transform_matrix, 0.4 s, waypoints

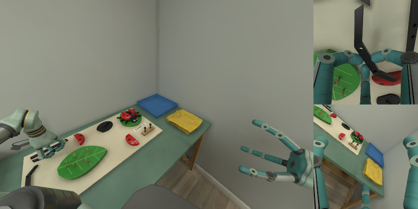R 425 -118 292, 23 97 -12, 96 -20 18, 142, tips 0 -82 147, 71 41 147, -71 41 147. L 148 697 60, 0 0 -100, -7 100 0, 15, tips 0 19 132, 10 -7 132, -13 -8 131. Base. Camera 102 43 584, 75 40 -53, 47 -88 0
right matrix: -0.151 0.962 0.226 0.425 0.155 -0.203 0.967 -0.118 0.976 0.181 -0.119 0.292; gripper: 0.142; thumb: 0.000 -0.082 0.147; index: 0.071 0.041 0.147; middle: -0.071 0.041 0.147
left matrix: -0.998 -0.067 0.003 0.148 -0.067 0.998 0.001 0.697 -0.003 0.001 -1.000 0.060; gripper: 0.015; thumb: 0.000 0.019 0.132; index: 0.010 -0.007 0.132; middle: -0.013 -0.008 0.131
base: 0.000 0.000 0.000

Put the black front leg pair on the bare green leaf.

right matrix: -0.152 0.962 0.226 0.426 0.155 -0.203 0.967 -0.118 0.976 0.182 -0.118 0.292
left matrix: -0.723 -0.691 0.003 0.172 -0.691 0.723 0.002 0.596 -0.004 -0.001 -1.000 0.079; gripper: 0.000; thumb: 0.000 0.017 0.130; index: 0.009 -0.003 0.130; middle: -0.011 -0.007 0.131
